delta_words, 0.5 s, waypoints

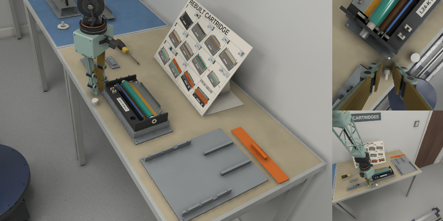R -194 796 1017, 0 100 0, -47 0 -88, 27. Base. Camera 818, 6 66 75, 100 -8 0

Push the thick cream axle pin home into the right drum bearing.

R down 1 tipaway 0 close 27 B500500500
